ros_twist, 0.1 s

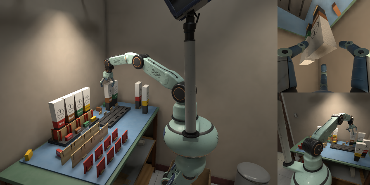R 709 -357 272, 34 -38 -86, 94 14 31, 93, tips 0 -54 147, 47 27 147, -47 27 147. Base. Camera -99 1122 693, 31 -91 -29, -95 -32 1

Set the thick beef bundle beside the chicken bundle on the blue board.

twist: {linear: {x: 0.015, y: -0.019, z: -0.098}, angular: {x: 0.00, y: 0.00, z: 0.00}}
gripper: {position: 0.070}
thumb: {thumb_x: 0.000, thumb_y: 0.036, thumb_z: 0.000}
index: {index_x: -0.029, index_y: -0.017, index_z: 0.000}
middle: {middle_x: 0.029, middle_y: -0.017, middle_z: 0.000}
cmd_vel: {linear: {x: 0.000, y: 0.000}, angular: {z: 0.00}}
